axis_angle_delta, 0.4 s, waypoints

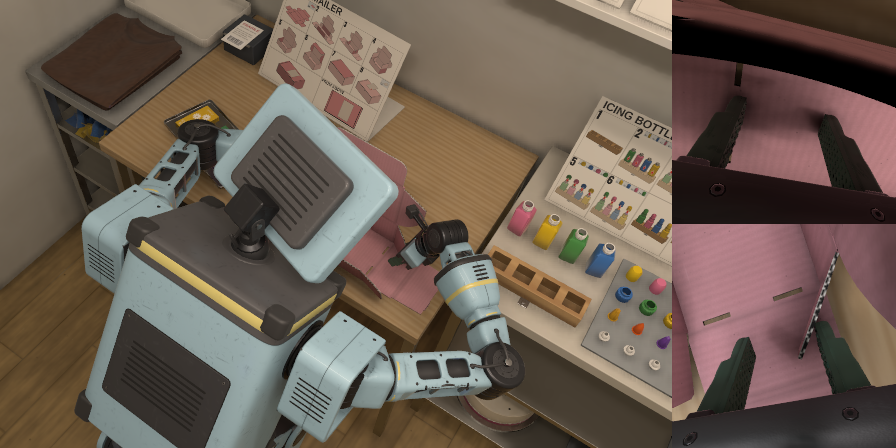R 520 -160 48, 7 47 -88, 99 -13 2, 50. L 506 72 15, 0 0 -100, -2 -100 0, 60. Base. Camera -382 -461 1445, 51 28 -81, 56 -82 7

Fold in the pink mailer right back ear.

right position: -2.0 6.2 -1.7; rotation: -0.95 0.09 0.28 21.2; gripper: 6.8
left position: 0.0 0.0 -0.9; rotation: 0.96 0.18 0.20 0.1
base: 0.1 0.0 0.0
